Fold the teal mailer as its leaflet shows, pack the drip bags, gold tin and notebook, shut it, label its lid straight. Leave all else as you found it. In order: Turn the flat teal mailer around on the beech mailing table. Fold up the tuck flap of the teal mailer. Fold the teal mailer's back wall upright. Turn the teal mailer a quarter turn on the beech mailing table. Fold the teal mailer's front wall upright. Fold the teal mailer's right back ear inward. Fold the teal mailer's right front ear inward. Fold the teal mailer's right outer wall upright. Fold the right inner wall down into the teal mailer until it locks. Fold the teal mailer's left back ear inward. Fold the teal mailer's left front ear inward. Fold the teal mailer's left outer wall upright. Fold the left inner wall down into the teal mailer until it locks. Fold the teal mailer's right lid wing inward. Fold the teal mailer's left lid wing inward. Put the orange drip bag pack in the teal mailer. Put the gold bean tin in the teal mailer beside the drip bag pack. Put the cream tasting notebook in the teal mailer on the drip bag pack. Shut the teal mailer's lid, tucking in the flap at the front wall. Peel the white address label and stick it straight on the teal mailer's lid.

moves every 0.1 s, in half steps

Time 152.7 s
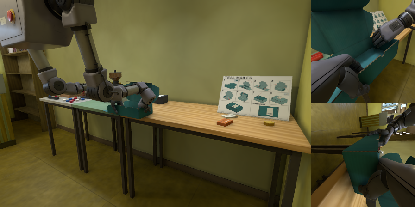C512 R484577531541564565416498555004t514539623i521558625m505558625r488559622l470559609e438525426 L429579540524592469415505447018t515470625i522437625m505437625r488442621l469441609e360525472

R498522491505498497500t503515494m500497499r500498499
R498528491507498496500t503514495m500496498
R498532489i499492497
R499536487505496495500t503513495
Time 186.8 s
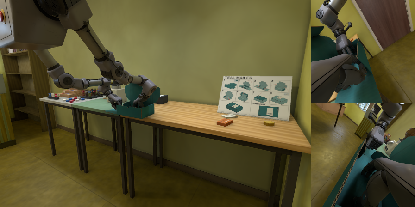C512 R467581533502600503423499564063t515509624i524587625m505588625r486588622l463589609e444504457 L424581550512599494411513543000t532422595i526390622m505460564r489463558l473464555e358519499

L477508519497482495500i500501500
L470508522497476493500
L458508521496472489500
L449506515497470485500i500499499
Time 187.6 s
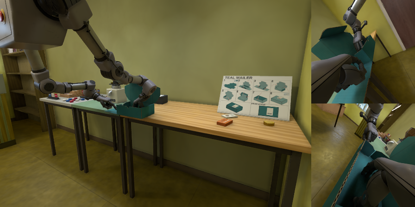C512 R467581533502600503423499564064t515509624i524587625m505588625r486588622l463589609e444504457 L405582556533594498406533508000t532422595i526390621m505460564r489463558l473464555e329524493

L429506469498478473500
L447514465500476475500
L461524456502474476500
L472532452502474474500
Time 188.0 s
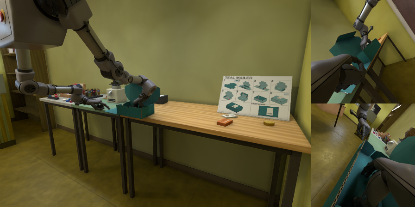C512 R467581533502600504423499564064t515508624i524587625m505588625r486588622l463589609e444504457 L394584549549587505413550493000t532422595i526390621m505460564r489463558l473464555e311523484

L482542453502474476500
L491548459503474480500
L500556465504474482500
L504558474504476484500
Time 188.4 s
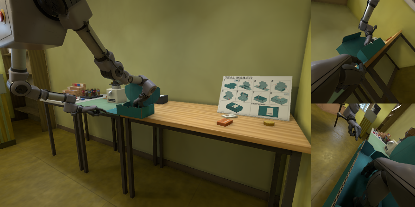C512 R467581533502600504423499564064t515509624i524587625m505588625r486588622l463589609e444504457 L393593542560578518425562478000t532422595i527390621m505460564r489463558l473464555e308524476

L508548485502482490500
L505534489501488494500
L502518492
L499506496
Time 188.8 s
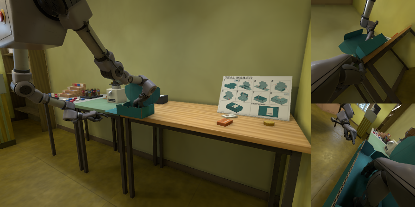C512 R467581533502600504423499564064t515509624i524587625m505588625r486588622l463589609e444504457 L394601540562574525431567472000t532422595i526390621m505460564r489463558l473464555e313525476

hold
L497502495500500500500
hold
hold
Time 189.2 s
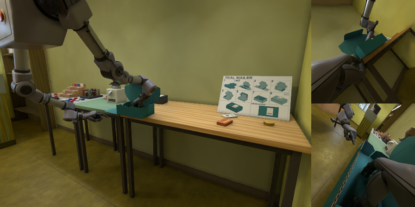C512 R467581533502600504423499564064t515509624i524587625m505588625r486588622l463589609e444504457 L394601540562574525431567472000t532422595i526390621m505460564r489463558l473464555e313525476

L503500505
L509500514
L518498527500502500500
L526494537
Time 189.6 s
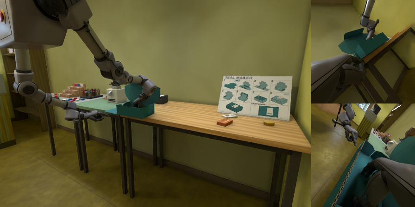C512 R467581533502600504423499564064t515509624i524587625m505588625r486588622l463589609e444504457 L397600543562574524431567473000t532422595i527390621m505460564r489463558l473464555e316525479

L528486539500502500500
L523480534500504502500
L514470526499510504500
L513458524499514504500
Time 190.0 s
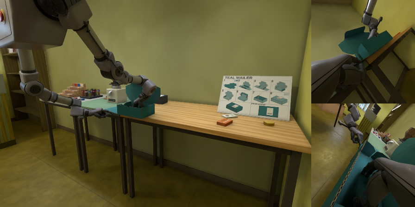C512 R468581533502600504424499564064t516508624i524587625m505588625r486588622l463589609e444504457 L402596551563575522429566475000t532422595i526392622m505460564r489463558l473464555e320525484

L508454516499522504500
L507454512499528506500
L510458511498532508500
L514462510498536508500i501494498
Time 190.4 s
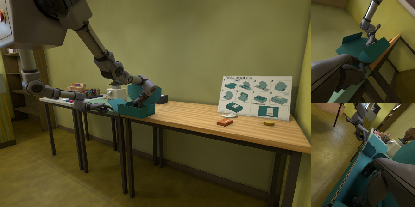C512 R468581533502600504424499565065t516508624i524588625m505588625r486588622l463589609e444504457 L404587554562578510423563489000t532422595i526394623m505460564r489463558l473464555e320524489

L517468508498536508500
L521472507498536508500i501493498
L526476502498536508500i501493497
L528474503499536506500i501493497
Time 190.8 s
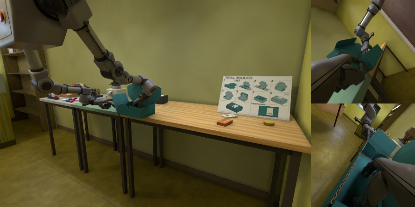C512 R468581533502600504424499565065t516508624i524588625m505588625r486588622l463589609e444504457 L408581555558581493420559510000t532422595i526392622m505460564r489463558l473464555e328522499

L525470506501534506500i501493497
L524464510501534504500
L526456512499532504500
L530454513500532502500
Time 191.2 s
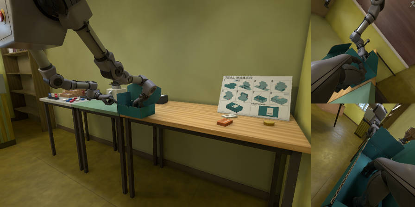C512 R468581533502600504424499565065t516508624i524588625m505588625r486588622l463589609e444504457 L414574557553583481422556529000t532422595i527387620m505460564r489463558l473464555e338517510

L535458508500530502500i500498499
L536464502500526502500
L531474497500520502500i500498500
L523484497501514502500
